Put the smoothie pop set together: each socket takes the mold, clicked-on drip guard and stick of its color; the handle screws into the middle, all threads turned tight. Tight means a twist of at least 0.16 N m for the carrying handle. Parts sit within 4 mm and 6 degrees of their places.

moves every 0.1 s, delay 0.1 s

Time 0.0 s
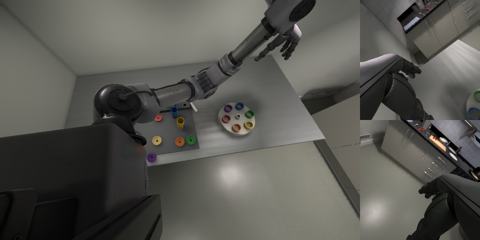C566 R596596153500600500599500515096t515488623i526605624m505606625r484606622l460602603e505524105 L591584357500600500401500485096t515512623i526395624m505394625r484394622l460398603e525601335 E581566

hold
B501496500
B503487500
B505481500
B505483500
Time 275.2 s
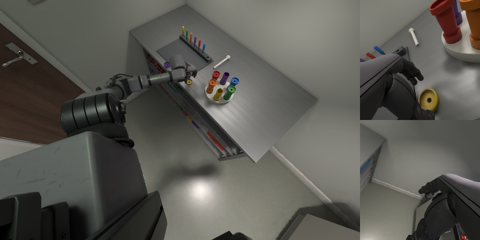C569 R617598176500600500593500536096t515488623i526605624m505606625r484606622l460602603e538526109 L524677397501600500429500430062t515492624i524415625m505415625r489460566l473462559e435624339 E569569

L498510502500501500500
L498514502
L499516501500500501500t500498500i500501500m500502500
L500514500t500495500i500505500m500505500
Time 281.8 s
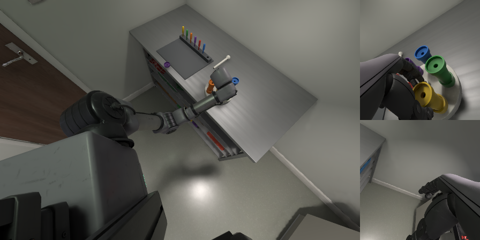C569 R617598176500600500593500536096t515488623i526605624m505606625r484606622l460602603e538526109 L567656359500600499444499417050t515486624i523421625m505421625r488459560l473461554e491644302 E569569

L501490502t500503500r500501504l500501504
L505488508r500500503
L509491513
L511498516l500500501
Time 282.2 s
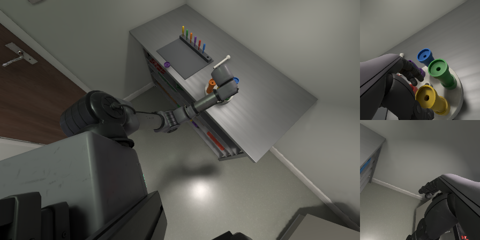C569 R617598176500600500593500536096t515488623i526605624m505606625r484606622l460602603e538526109 L569652361500600499444499417056t515489624i524417625m505417625r489460565l473463559e494641305 E569569

L509504515
L505507509
L502508503
hold
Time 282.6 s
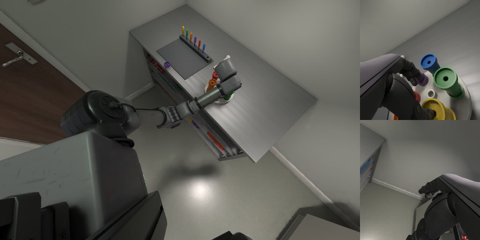C569 R617598176500600500593500536096t515488623i526605624m505606625r484606622l460602603e538526109 L572654366499600499444499417057t515489624i524417625m505417625r489460566l473463560e495639308 E569569

hold
hold
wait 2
L500501500
L500502500
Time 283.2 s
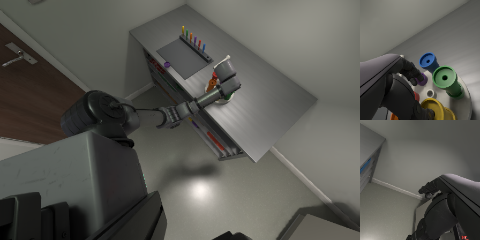C569 R617598176500600500593500536096t515488623i526605624m505606625r484606622l460602603e538526109 L572655366500600499444499417057t515489624i524417625m505417625r489460566l473463560e495640307 E569569

L500503500
L500505499
L499507499
L498509498
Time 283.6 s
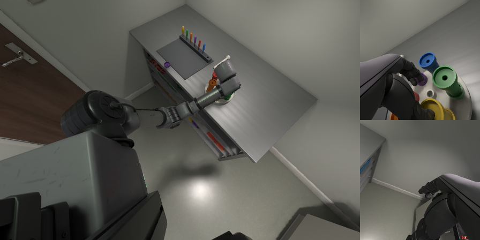C569 R617598176500600500593500536096t515488623i526605624m505606625r484606622l460602603e538526109 L572655366500600499444499417058t514490624i524417625m505417625r489460566l473463560e495640307 E569569

L497511498
L497513497t501498501
L497514497500500500500t502498501
L496517496t503497501
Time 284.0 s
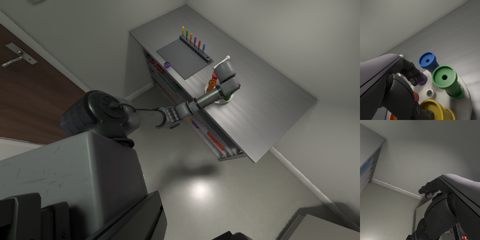C569 R617598176500600500593500536096t515488623i526605624m505606625r484606622l460602603e538527109 L572656366500600498444498417058t513491624i524417625m505417625r489460566l473463560e495640307 E569569

L495519496
L499502498500500500500
hold
Lt503498501
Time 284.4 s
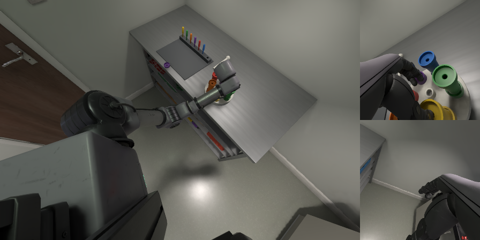C569 R616599175500600500593500536096t515488623i526605624m505606625r484606622l460602603e538527109 L572656366498600496444496417056t515489625i524417625m505417625r489460566l473463560e496639308 E569569

Lt501499500
hold
hold
L499495499t500499500
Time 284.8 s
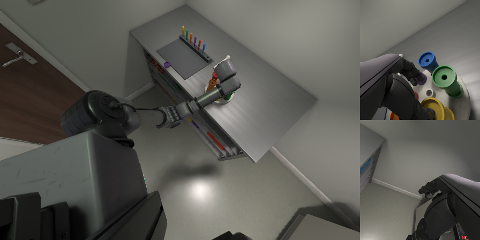C569 R617598176500600500593500536096t515488623i526605624m505606625r484606622l460602603e538526109 L572655366499600497444497417056t516489625i524417625m505417625r489460566l473463560e495639308 E569569

L500487500
L500477501502499499500t499500500
L498474503501498500500t499503500i500498500m500498500
L488478512499494501500t499504500i500497500
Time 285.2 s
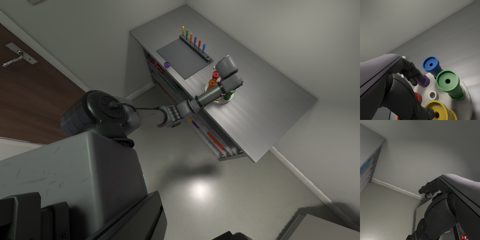C569 R617598176500600500593500536096t515488623i526605624m505606625r484606622l460602603e538526109 L571647366500600498445498416057t515489625i524417625m505417625r489460566l473463560e498638309 E569569

L478485525497490502500m500498500
L470496533496486503500i500499500
L467506535497484503500
L464512534498483503500
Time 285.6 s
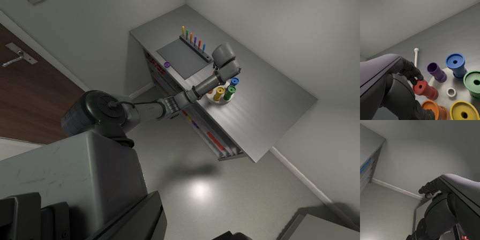C569 R617598176500600500593500536096t515488623i526605624m505606625r484606622l460602603e538526109 L560645379497600493462493408062t515492625i524415625m505415625r489460566l473463560e492634321 E569569

L463512535498483503500
L464512534498484503500
L463513533499483502500
L462514532500483502500
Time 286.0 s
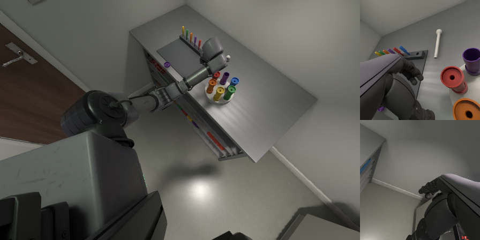C569 R617598176500600500593500536096t515488623i526605624m505606625r484606622l460602603e538526109 L544650394496599489488489401062t515492625i524415625m505415625r489460566l473463560e481632331 E569569

L462514532500484502500
L462514532500484501500
L462515531501483501500
L461515529502483501500
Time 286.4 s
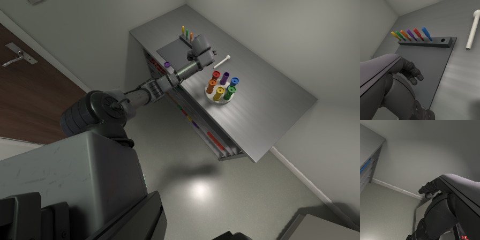C569 R617598176500600500593500536096t515488623i526605624m505606625r484606622l460602603e538526109 L527657408496599488513489401062t515492625i524415625m505415625r489460566l473463560e470628338 E569569

L460515529502483501500
L460515529502484501500
L460515528503484501500
L461515527504484501500
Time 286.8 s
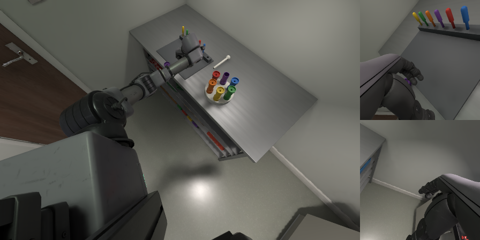C569 R617598176500600500593500536096t515488623i526605624m505606625r484606622l460602603e538526109 L510663421498600491537492407062t515492625i524415625m505415625r489460566l473463560e462624343 E569569

L460516527504483501500
L459516526504483501500
L460516525505484500500
L464517522505486500500
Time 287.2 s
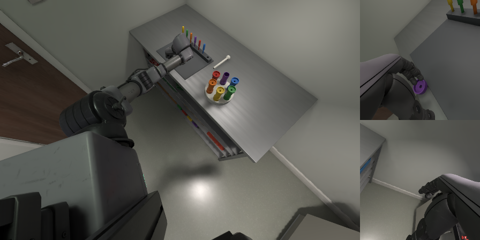C569 R617598176500600500593500536096t515488623i526605624m505606625r484606622l460602603e538526109 L492671432499600496559497420062t515492625i524415625m505415625r489460566l473463560e460621346 E569569

L469517519504488501500
L479516513503491501500
L488513507503495500500
L495507502502498500500
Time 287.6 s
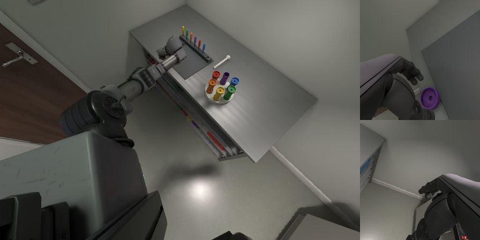C569 R617598176500600500593500536096t515488623i526605624m505606625r484606622l460602603e538526109 L482677439499600500570501428062t515492625i524415625m505415625r489460566l473463560e463620346 E569569

hold
L501500500
hold
hold
hold
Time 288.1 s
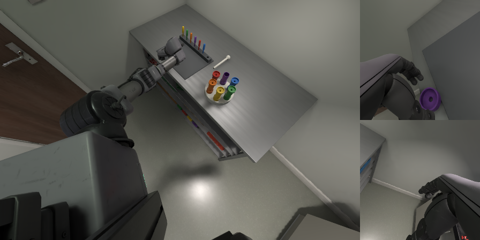C569 R617598176500600500593500536096t515488623i526605624m505606625r484606622l460602603e538526109 L481678439499600501570502429062t515492625i524415625m505415625r489460566l473463560e463620346 E569569

hold
L501500501
hold
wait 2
L500505499
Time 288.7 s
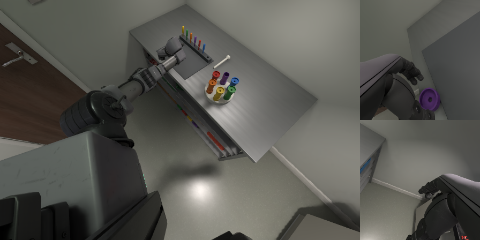C569 R617598176500600500593500536096t515488623i526605624m505606625r484606622l460602603e538526109 L482678439499600501570502429062t515492625i524415625m505415625r489460566l473463560e464620346 E569569

L499509499499500499500
L499513499
L499514500t500499500i500502500m500502500
L500513499t500496500i500505500m500505500
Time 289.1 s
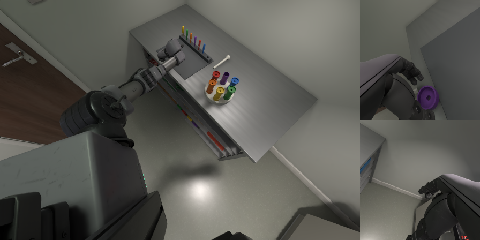C569 R617598176500600500593500536096t515488623i526605624m505606625r484606622l460602603e538526109 L481682439500600500570500429062t515492625i524415625m505415625r489460566l473463560e467620346 E569569

L500509500
Lt500496500i500505500m500505500
Lt500496500i500505500m500505500
L500500500t500496500i500505500m500505500
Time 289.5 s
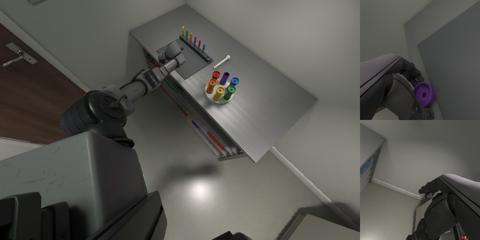C569 R617598176500600500593500536096t515488623i526605624m505606625r484606622l460602603e538526109 L481685439500600500570500429053t515488625i524420625m505420625r489460566l473463560e469620345 E569569

Lt500496500i500505500m500505500
Lt500496500i500505500m500505500
Lt500496500i500505500m500505500
Lt500501500i500500499m500505500
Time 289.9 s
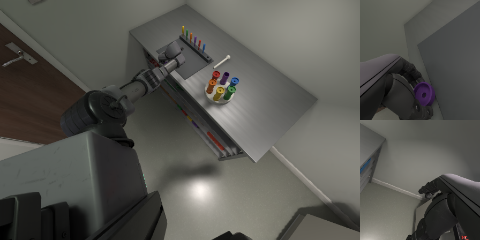C569 R617598176500600500593500536096t515488623i526605624m505606625r484606622l460602603e538526109 L481685439500600500570500429043t515484625i523426626m505427625r489460566l473463560e469620345 E569569

Lt500495499i500502499m500501499
Lt501490499i500503500m500502499r500500498l500500498
Lt501486498i500505500m500503499r500500497
L500498500t501488498i500506499l500500497
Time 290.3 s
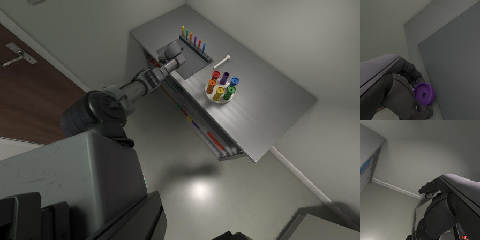C569 R617598176500600500593500536096t515488623i526605624m505606625r484606622l460602603e538526109 L481685439500600500570500429041t515483625i523426626m505427625r489460564l473463558e469620345 E569569

L500490500i499507499m500506499r500500497
L502481499500501500500t501490499r500500497l500500498
L515475493499503500500l500500498
L530474486499506500500r500500497l500500498
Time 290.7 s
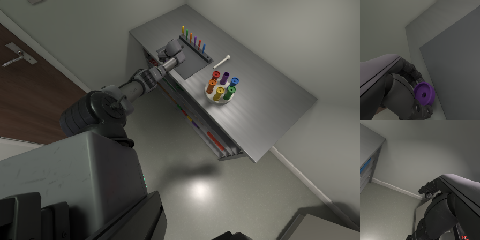C569 R616598176500600500593500536096t515488623i526605624m505606625r484606622l460602603e538526109 L484678438500600500569500427041t515483624i523427625m505428626r489460560l473463555e464621346 E569569

L542477481499509500500m500504499l500500498
L546481478500511501500i500505499r500499497l500499498
L548483478500512501500t501490499l500499498
L548483478499513501500l500499498
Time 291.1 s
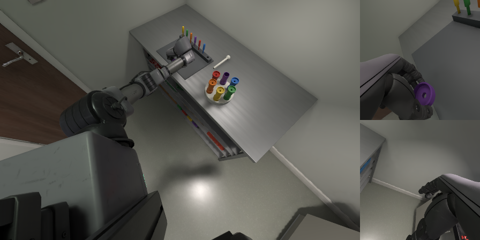C569 R617598176500600500593500536096t515488623i526605624m505606625r484606622l460602603e538526109 L503669428499600500557501418041t515483625i523427625m505428626r488459557l473462553e467624342 E569569

L547483478499513501500r500499499
L548482478499513500500
L547483478499514500500r500499499l500499499
L548482478500515501500
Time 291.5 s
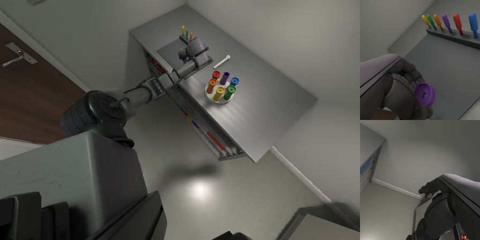C569 R617598176500600500593500536096t515488623i526605624m505606625r484606622l460602603e538526109 L524661419498600500539501408041t515483625i523427625m505428626r488458556l473461551e477627337 E569569

L547483478500514501500
L548483478499514501500
L548483478499514501500
L547483478500514501500
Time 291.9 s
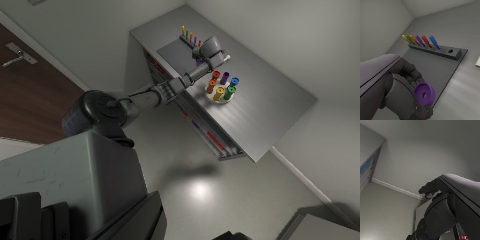C569 R617598176500600500593500536096t515488623i526605624m505606625r484606622l460602603e538526109 L544654409495600500518501402041t515483625i523427625m505428626r488458556l472461551e492626331 E569569

L548483478500514500500
L547484478500513500500
L548486478500513501500
L548491478499512501500
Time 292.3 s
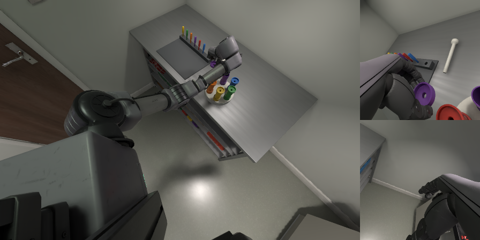C569 R617598176500600500593500536096t515488623i526605624m505606625r484606622l460602603e538526109 L565647399494600501498501400041t515483625i523427625m505428626r488458556l472461551e506622324 E569569

L546501478499511500500
L539511481500509500500
L525517488500506500500
L511517495500503500500
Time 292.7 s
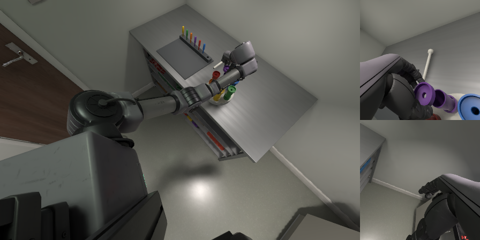C569 R617598176500600500593500536096t515488623i526605624m505606625r484606622l460602603e538526109 L581650391493600501484500401041t515483625i523427625m505428626r488458556l472461551e517617318 E569569

L502512499
hold
hold
hold
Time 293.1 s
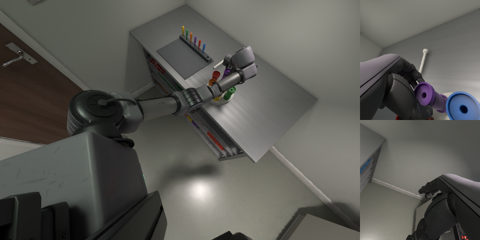C569 R617598176500600500593500536096t515488623i526605624m505606625r484606622l460602603e538526109 L582653391493600501484500401041t515483625i523427625m505428626r488458556l472461551e517617317 E569569

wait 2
L499501500501501499500t501486498i499508499m500506498l500499500
L499503500t501484497r500499500
L499505500501500499500t501483497i499509498m500507498
L500504501
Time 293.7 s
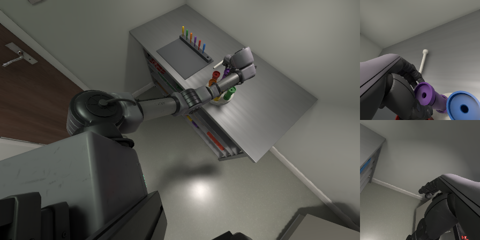C569 R616598176500600500593500536096t515488623i526605624m505606625r484606622l460602603e538526109 L582654391494600502483501402040t515483625i523427626m505428625r488457556l472460551e515619317 E569569

L500505500
L500506500
L500506500
L500506500
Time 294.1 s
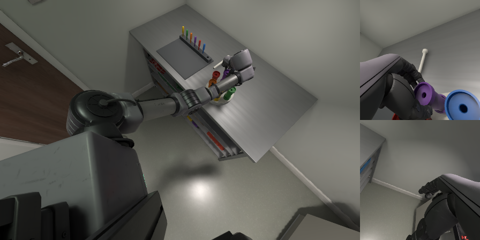C569 R617598176500600500593500536096t515488623i526605624m505606625r484606622l460602603e538526109 L582656391495600503483502401040t515483625i523427625m505428625r488457556l472460551e515619317 E569569

L500507500
L499507499
L499500499
hold
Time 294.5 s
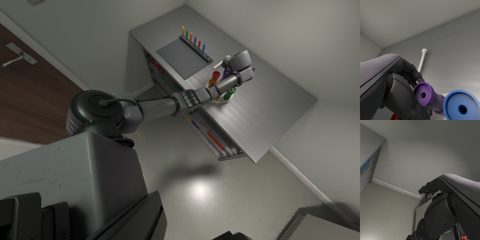C569 R617598176500600500593500536096t515488623i526605624m505606625r484606622l460602603e538526109 L582657391495600503483502401040t514483624i523428625m505429625r488457556l472460551e515619317 E569569

hold
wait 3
Lt501492499i500504499m500504499
L500500499t500501500i500501500m500501500
Li500499500m500499500
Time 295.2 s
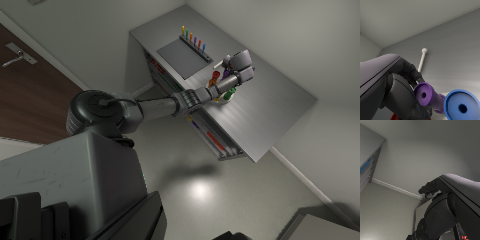C569 R617598176500600500593500536096t515488623i526605624m505606625r484606622l460602603e538526109 L582656391495600503483502401041t514484624i523427625m505428625r488457556l472460551e515619317 E569569

hold
Lt500499500i500499500m500498500
Lt500501500i500499500
Lt500504500i500496500m500496500
Lt500504500
Lt500502500i500497500m500496500r500501502l500501502
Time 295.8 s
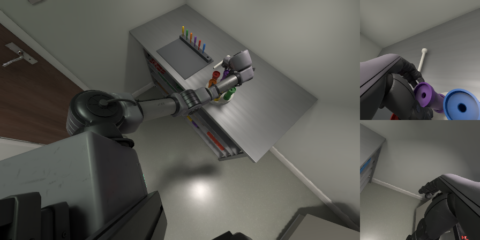C569 R617598176500600500593500536096t515488623i526605624m505606625r484606622l460602603e538526109 L582656391495600502483502401050t514488625i523423625m505424625r488457556l472460551e515619317 E569569

Lt501498500i500498500m500497500r500501505l501502505
L500497500t501500500i500496500m500495500r500501505l501503506
L499493500t501501500i500495500m500495500r500501505l500501505
L500489504r500501505l500500504
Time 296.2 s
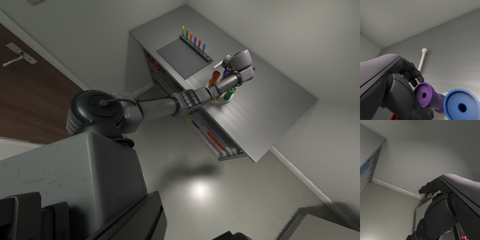C569 R617598176500600500593500536096t515488623i526605624m505606625r484606622l460602603e538526109 L582655391495600502483502401054t515488625i524419625m505419625r488458561l473462557e515619317 E569569

L502487511r500502504
L504490516r500501503
L504499519
L502506516
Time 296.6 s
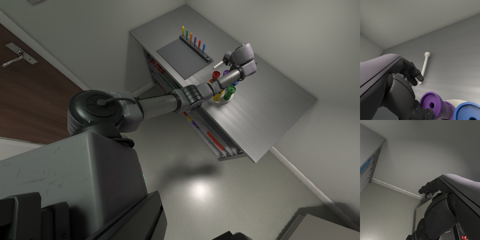C569 R617598176500600500593500536096t515488623i526605624m505606625r484606622l460602603e538526109 L583652397495600502483501401057t515489625i524417625m505417625r489460566l473462559e518613320 E569569

L501507509
L501507502
hold
hold
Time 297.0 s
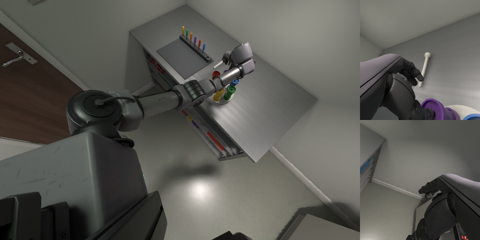C569 R617598176500600500593500536096t515488623i526605624m505606625r484606622l460602603e538526109 L583654399495600502483501401057t515489625i524417625m505417625r489460566l473462559e519610321 E569569

hold
L500501500
L500502500
L499503500
L499505499
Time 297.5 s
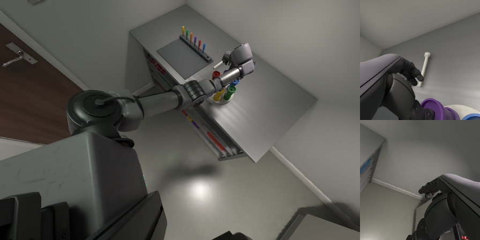C569 R617598176500600500593500536096t515488623i526605624m505606625r484606622l460602603e538526109 L583655399495600503483502401057t515489624i524417625m505417625r489460566l473462559e519611321 E569569

L499507499
L498509498
L497511497
L497513497
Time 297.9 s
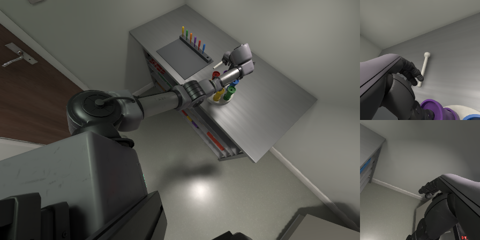C569 R617598176500600500593500536096t515488623i526605624m505606625r484606622l460602603e538526109 L583655399495600502483501401058t514490624i524417625m505417625r489460566l473462559e518611321 E569569

L496516496
L496518496t502498500
L495519495t503498500
L495521495t504498501
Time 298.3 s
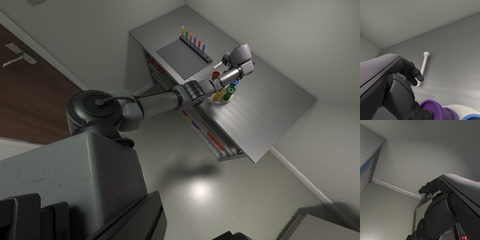C569 R617598176500600500593500536096t515488623i526605624m505606625r484606622l460602603e538527109 L583656399495600501483501401058t513490623i524417625m505417625r489460566l473462559e518611321 E569569

L494523495t504498501
L498502498500500500500t505497502
L498502497501500500500
hold
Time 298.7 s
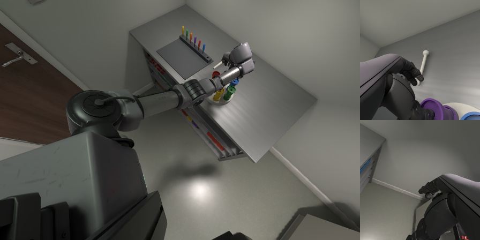C569 R616599176500600500593500536096t515488623i526605624m505606625r484606622l460602603e538527109 L583655399495600500483499401056t516488625i524417625m505417625r489460566l473462559e519610322 E569569

L500504499502500500500
hold
hold
L499499499502500500500t501500500
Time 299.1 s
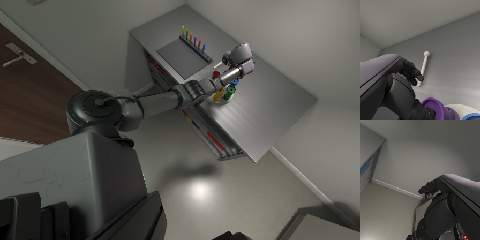C569 R617598176500600500593500536096t515488623i526605624m505606625r484606622l460602603e538526109 L583655399495600501483500401056t516488625i524417625m505417625r489460566l473462559e519610321 E569569

L499492499
L500483499t500501499
L501476501t498501499
L500479501
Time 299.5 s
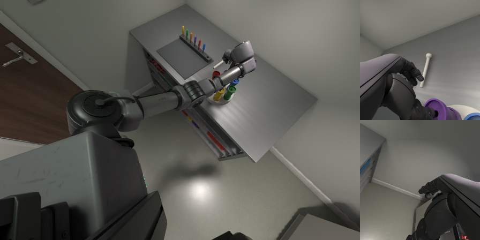C569 R617598176500600500593500536096t515488623i526605624m505606625r484606622l460602603e538526109 L583649399495600503483502401056t517488624i524417625m505417625r489460566l473462559e519611321 E569569

L500486500
hold
hold
L500500500
